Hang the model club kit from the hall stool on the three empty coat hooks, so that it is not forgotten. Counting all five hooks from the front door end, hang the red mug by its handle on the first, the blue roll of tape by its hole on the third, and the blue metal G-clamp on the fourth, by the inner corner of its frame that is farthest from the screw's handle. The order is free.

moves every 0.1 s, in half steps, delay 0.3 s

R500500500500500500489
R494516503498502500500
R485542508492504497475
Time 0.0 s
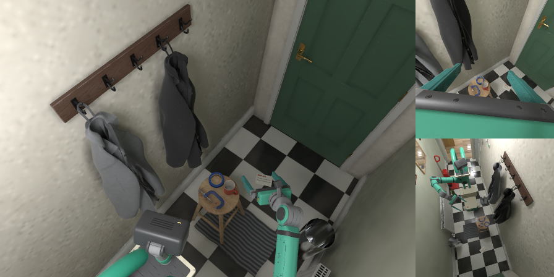C559 R550788375477559578597514518128e541771229

R476568513490504497500
R468586516490506497485
R465598519492506497500e505504507
R461602521492506497487e516522512
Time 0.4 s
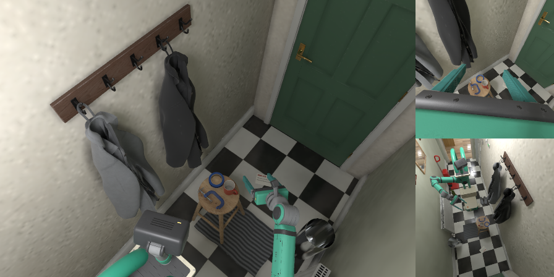C559 R547796376480562576598513516101e540769230

R463604521492508497500e518518519
R461602523492508497489e519512525
R462604523492508497500e522514531
R464604523492510499493e525514540
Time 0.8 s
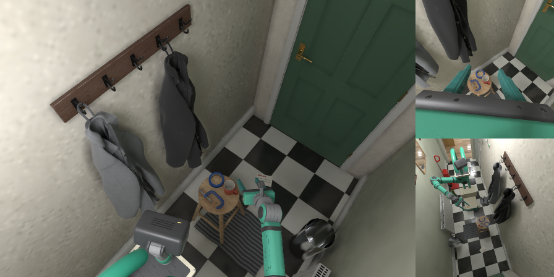C559 R540817380485567573599512510073e542772232

R462602525492510499500e530526547
R464602525492512497495e533530555
R466604526492514497500e531526565
R466602528492514497497e535536571
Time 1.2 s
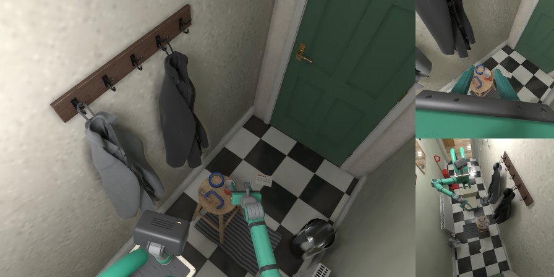C559 R532840386490571570599511503055e548776240

R466602528492516497500
R464602527492518497500
R464600529492518497500
R464600529492518497500e524602588
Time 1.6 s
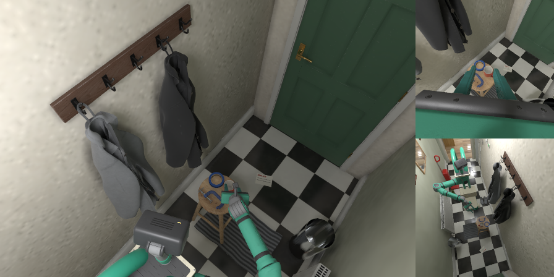C559 R524862391498575567599509492047e556786255

R462600527492520499500e515600593
R460600527492520499500e507602594
R458600527492520497500e497602596
R456598526492522497500e487602597
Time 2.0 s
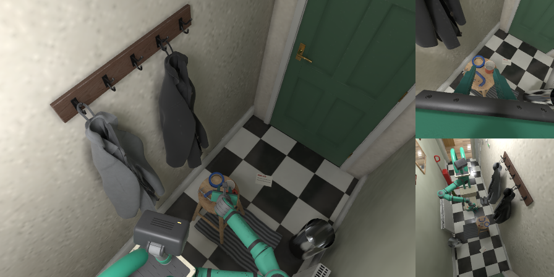C559 R515886398509578561597507477047e561808273

R454598524492522499500e479600594
R454598524494522499500e470596589
R454598524494522499500e462594586
R452596524494522499500e455592581
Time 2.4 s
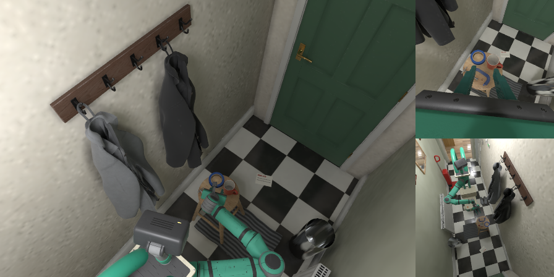C559 R507904403517581556593505464047e559830293

R453598522494522501500e449590576
R455598522494524501500e444586569
R459600521494524499500
R463602521494522499500
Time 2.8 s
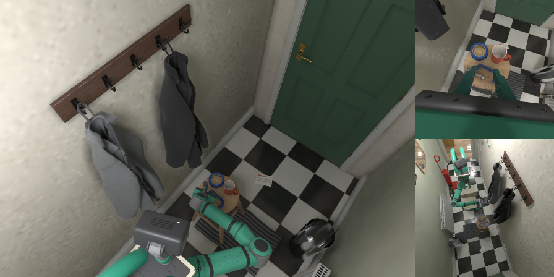C559 R497925408526583549586503449047e549849310

R471600520496520501500
R479596519496520501500
R490586517496518501500e452546526
R498570512498514502500e468524524
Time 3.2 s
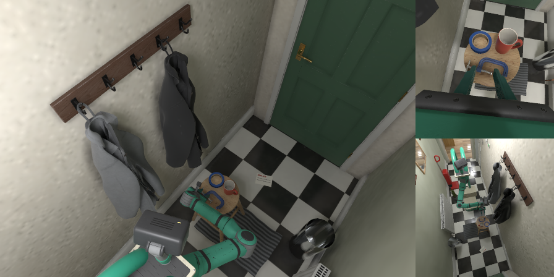C559 R489947413533586540576501435047e536866321

R503544506500508500500e485504518
R501518504
hold
hold
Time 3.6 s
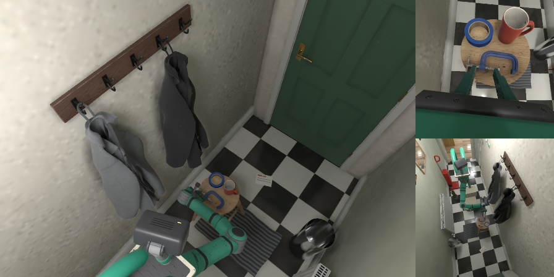C559 R488963415537586534569500428047e528873326

R502502502
R508518515498500500500
R514534528496500497500
R520548531
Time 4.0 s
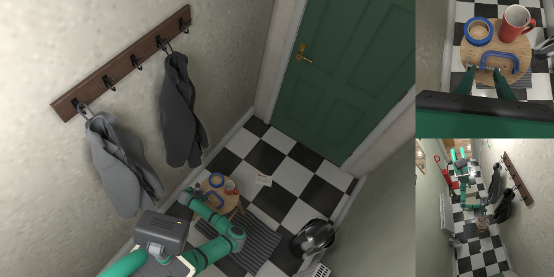C559 R488963416536586535569500428047e528872326

R523552525
R522548519
R518540517
R514530512
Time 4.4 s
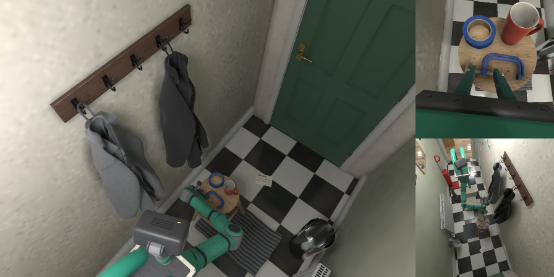C559 R492972421538587533569498428047e524875330

R511524508
R506512503
hold
hold
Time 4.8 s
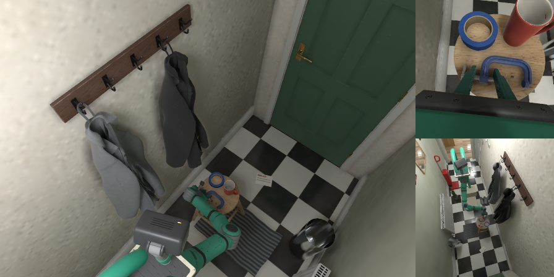C559 R495979424537587533569498428047e522877331

hold
R500500500500500500460
R500500500500500500460
R500500500500500500460
R500500500500500500478
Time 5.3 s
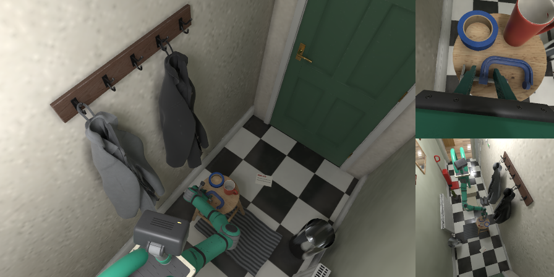C559 R495980424537587533569498428047e522877331

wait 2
R500488500
R500468500
R500440500e524472505
R496418499e527462508
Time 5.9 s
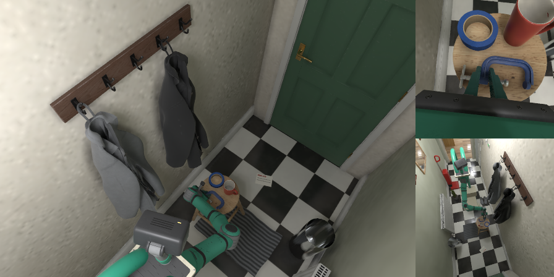C559 R495978424537587533569499428022e522877330

R496404497e529460506
R497398495e530458504
R495402495e525460506
R495414495e521464507
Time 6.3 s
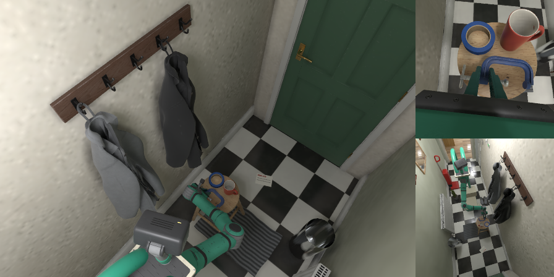C559 R495964424537587534569499428022e528870330

R495438495
R496470497
hold
hold
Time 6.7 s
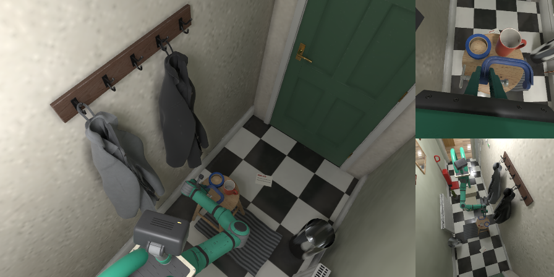C559 R493947423537587533569499428022e533863331

hold
R502468500499492496500
R502440502501484492500
R506414501501476490500
R508402499501472490500
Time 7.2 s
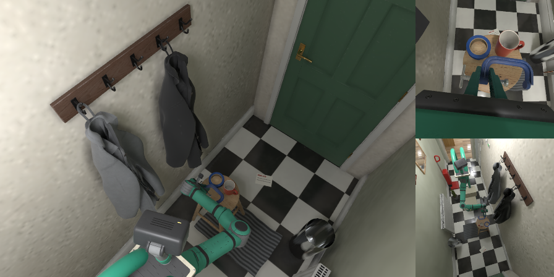C559 R493946423537587533569498428022e533862331

R510390499501468490500
R512386498503464490500e549410479
R513384496504462488500e548404472
R515386496504464488500e545404466
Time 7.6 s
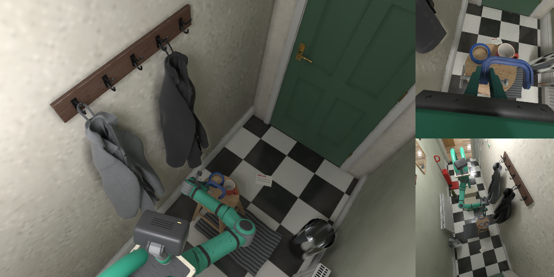C559 R494927423535584542581495442022e542849329

R513388496506464489500e540406461
R511392493506464489500e537406455
R509394493506464487500e531410450
R507396493508464487500e525412447
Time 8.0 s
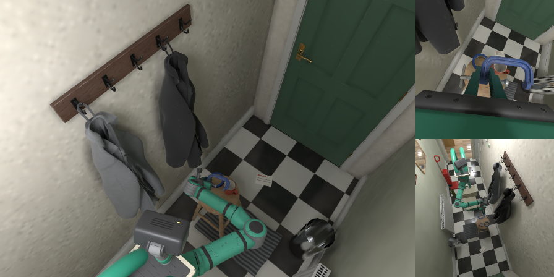C559 R497901422527580554594489469022e551829321

R505398493508464489500e522412440
R501400492508464489500e517414438
R497402492510464489500e511418437
R493402491512464487500e507420436
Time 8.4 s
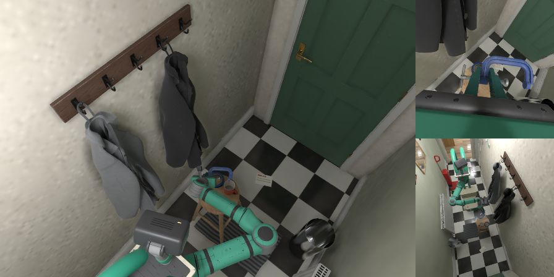C559 R499882420518575563598483492022e557810310

R491404491512466487500e501422436
R487406490512466489500e497424437
R483408490512464489500e493428436
R481410489514464490500e488428438
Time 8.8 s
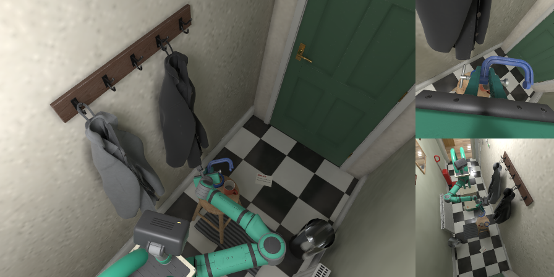C559 R497861418506570571595475517022e559793296

R479410489514466490500e486442440
R477410489516466490500e494474445
R475410490516466490500e501504450
R473410490515466492500e500502456
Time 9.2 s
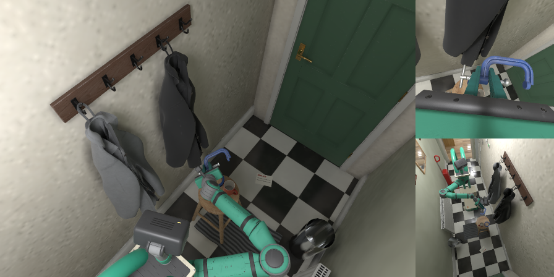C559 R493843416491564576586466539022e556777284

R471412490517466492500e494484459
R467412487517466492500
R467412487519466493500
R465410489519466495500
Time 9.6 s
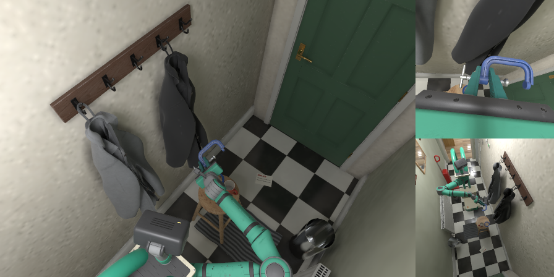C559 R487824413475558578571457555022e555775274

R463410489519466495500
R461410491521466495500
R461410491521468497500
R459410490520468499500
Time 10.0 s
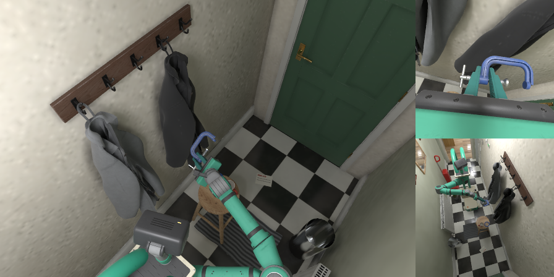C559 R480806410458550576553446565022e557780272

R457408490523466497500
R457408490522466499500
R455406490522468499500
R455406492522468501500
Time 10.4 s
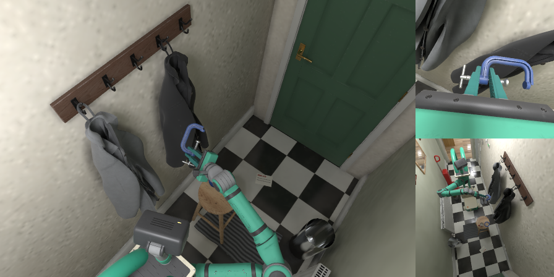C559 R471787407442542570534435568022e560792282

R453404491524468501500
R452404493524470503500
R450402493524470503500
R450400495526470504500
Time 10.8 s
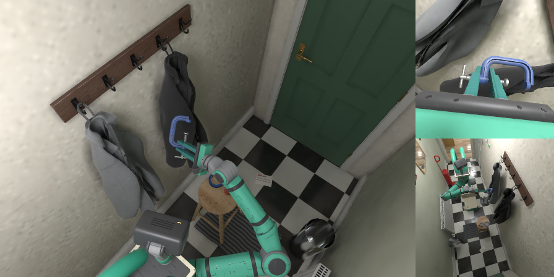C559 R462768405427533559516424563022e559798298

R450400497525470506500
R447398501525470506500
R445398504525470508500e456482597
R445396506525472508500
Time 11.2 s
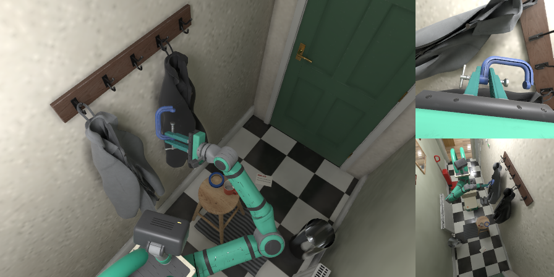C559 R450745403413521544503413549022e554798317

R448402511523476509500
R449408515521478509500
R459426519517482508500
R467444518513486508500
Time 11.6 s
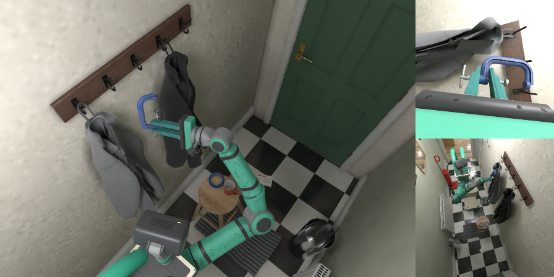C559 R440726404405512529498406534022e543792338

R483468510
R494486503
hold
R500500500502500502500
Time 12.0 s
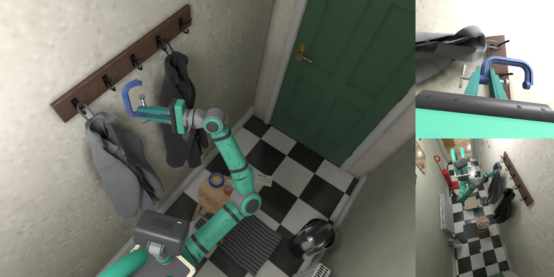C559 R431712408402505518499403524022e533787350

hold
R500498500
R498496502500500502500
R486496514
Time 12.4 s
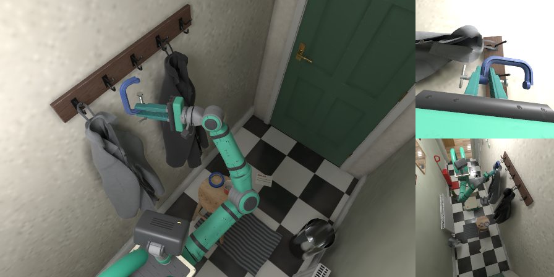C559 R431711408402504518500403523022e533788350

R470494526502498502500
R459494533501498504500
R457494534501500504500
R457498534
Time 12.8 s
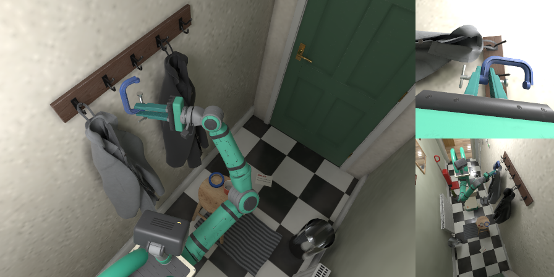C559 R429711410402504518500403523022e531787352

R457500534502500502500
R465504532
R468508528502500502500
R473510522
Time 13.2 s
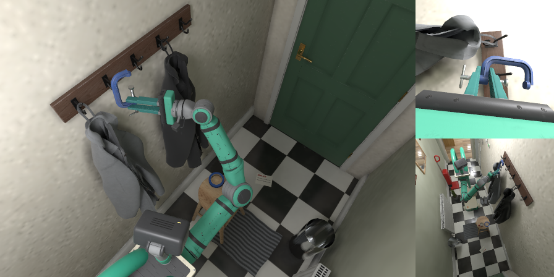C559 R420711417402502517502403522022e524786359

R475514521
R481516518
R482520516
R484522516
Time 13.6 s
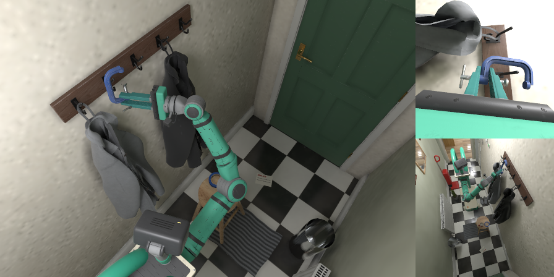C559 R413713423401501517502402522022e520787362

R486524516
R486524516
R484522514
R482518514503500505500
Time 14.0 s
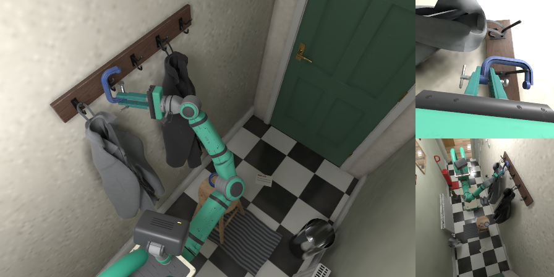C559 R409718426401501517503402522022e519791365

R484514514507500509500
R488516514509500511500e495540509
R490516511510500514500
R493514507510500514500
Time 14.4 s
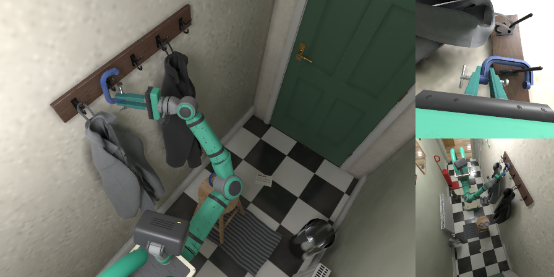C559 R406722429401499517504402520022e517796367

R495510507507500509500
R498504502503500505500
hold
hold
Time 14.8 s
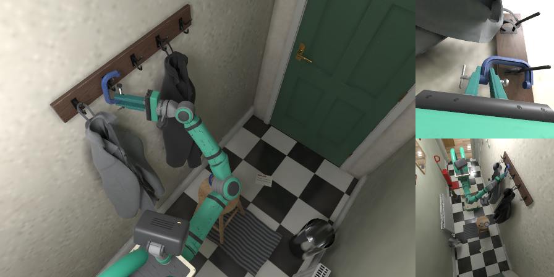C559 R404726432402489517513402513022e516805369

R502502502500500500513
hold
hold
hold
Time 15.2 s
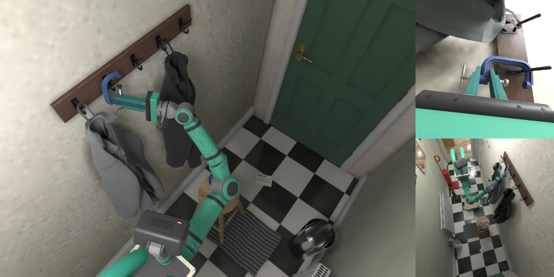C559 R404726432402488517514402512022e515805369

R502500500
R516502498
R531504494
R550506491
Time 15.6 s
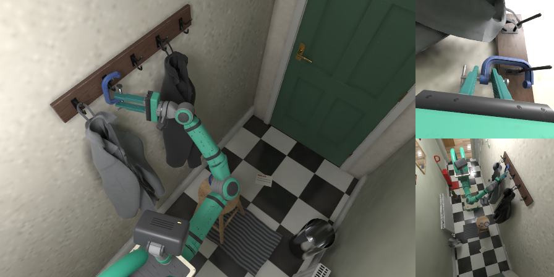C559 R404726432402488517514402512035e516806369

R558508488
R571506486
R571508482
R569508481
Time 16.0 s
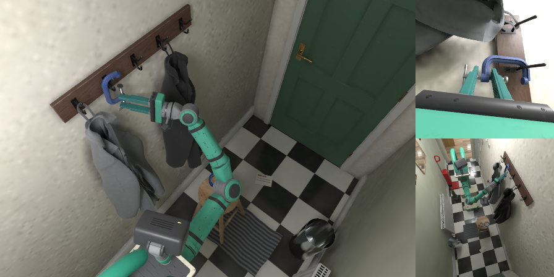C559 R412727431402488517514402512035e520809366

R557506484
R534502491
hold
hold
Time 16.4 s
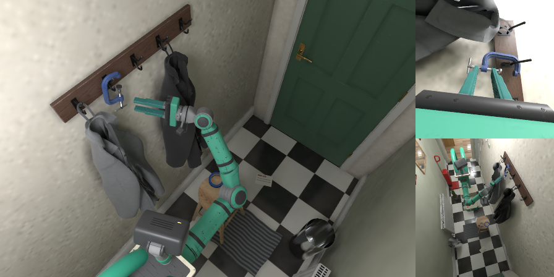C559 R426729427402488517514402512035e526812360

hold
R500500500
hold
hold
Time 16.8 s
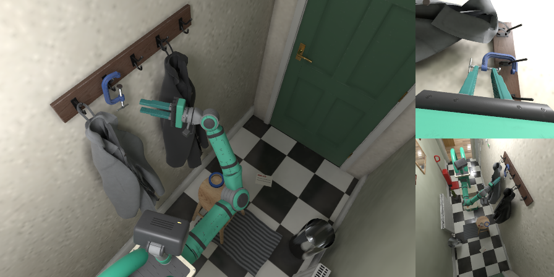C559 R429729426402488517514402512035e527813360

hold
hold
R515522492492506497500
R530548484485510492500
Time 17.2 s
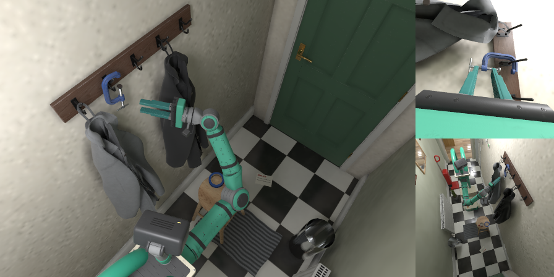C559 R429729426402488517514402512035e527813360

R547570480481514491500
R549586485479516489503
R557596486477520489500e565524412
R554602489475520489500e559520409
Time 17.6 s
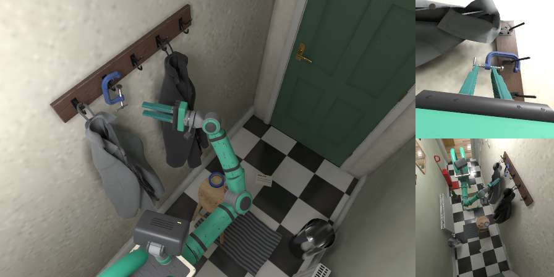C559 R433736424403493522511402518035e534816352

R556606492475520490500
R553608497475520492504
R553608497475520492500
R551608499475520492500
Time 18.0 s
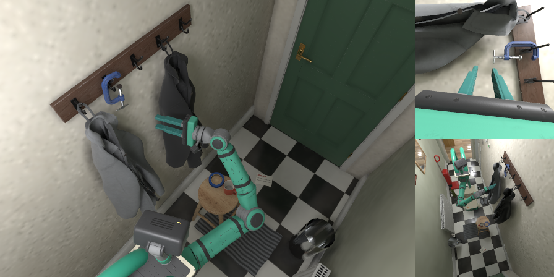C559 R445757421407504536509406533038e547822333

R548608501475522492500
R548610503475522494503e525508423
R548610503474522496500
R548610503474524496500
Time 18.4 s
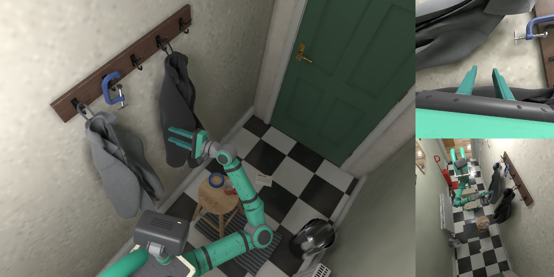C559 R456780421414516548511413548042e553828317

R544612504474526496500
R544612504474526498500
R542612506472526498500
R540612505474528498503
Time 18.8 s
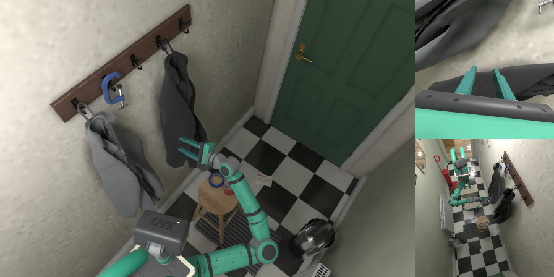C559 R466803422424527558519423561045e557830302

R538614505474530500500
R538614505473530502500
R535612507475530503500
R533612507475530503500
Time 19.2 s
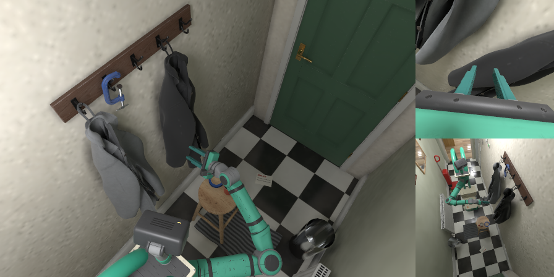C559 R474827423436539566532435569048e559829291

R533612507475532503500
R531614508475532505500
R527614510477532505500
R527614512479532505500
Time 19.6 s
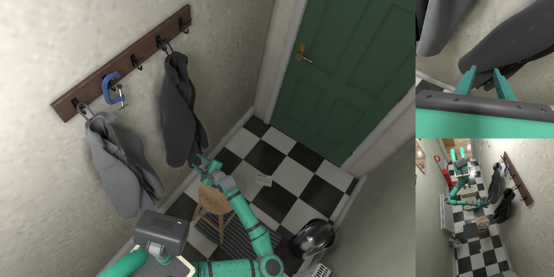C559 R481852424450550571549450571048e559829288

R525614511479532505500
R525616511479532507500
R522616513481532507500
R520614513481532507500
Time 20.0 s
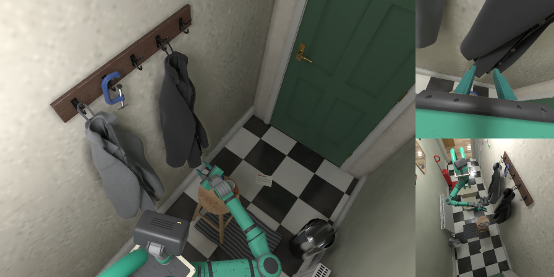C559 R487876427464559572567463564048e556840290

R518614515481532505500
R518614515483530506500
R516614516485530508500
R516614516485530508500
